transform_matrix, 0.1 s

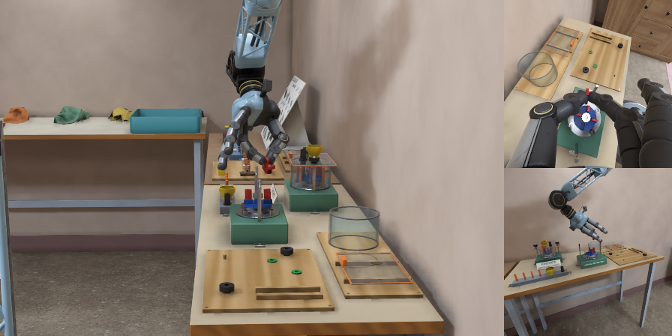R 538 -126 184, -7 -70 -71, -100 2 8, 0, tips 0 -13 175, 30 95 176, 0 9 177, -30 94 176. Camera 5 -1648 484, 31 93 -20, 95 -31 0
matrix: 0.043 -0.997 -0.068 0.538 -0.710 0.018 -0.704 -0.126 0.703 0.078 -0.707 0.184; gripper: 0.000; thumb: 0.000 -0.013 0.175; index: 0.030 0.095 0.176; middle: 0.000 0.009 0.177; ring: -0.030 0.094 0.176

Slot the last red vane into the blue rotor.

matrix: -0.043 -0.981 -0.188 0.541 -0.582 0.177 -0.793 -0.082 0.812 0.076 -0.579 0.172; thumb: 0.000 0.011 0.162; index: 0.030 0.094 0.176; middle: 0.000 -0.029 0.153; ring: -0.030 0.094 0.177
